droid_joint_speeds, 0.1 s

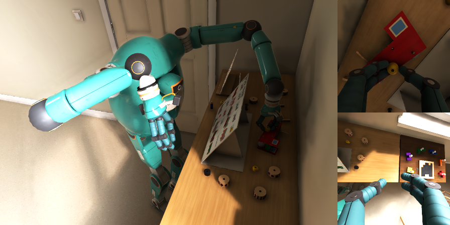R joints 91 89 -48 120 -87 96 -66, 440 -304 401, 42 -7 -90, 45 -85 27, 31, tips 0 -25 145, 12 24 146, -12 24 147. L joints 98 57 -111 86 -77 57 -84, 516 262 75, 1 2 -100, -60 -80 -2, 22, tips 0 19 145, 12 -19 146, -12 -19 146. Torso joints 477. Base. Camera 822 -629 907, -59 52 -62, 72 68 -11

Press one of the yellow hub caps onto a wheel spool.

[0.00, 0.00, 0.00, 0.00, 0.00, 0.00, 0.00, 0.75, 0.000, 0.000, 0.000, 0.000, 0.000, 0.000, 0.000, 0.000, 0.000, 0.00, 0.00, 0.00, 0.00, 0.00, 0.00, 0.00, 0.78, 0.000, 0.009, 0.004, 0.000, 0.000, 0.000, 0.000, -0.010, -0.002, 0.000, 0.000, 0.000, 0.00]
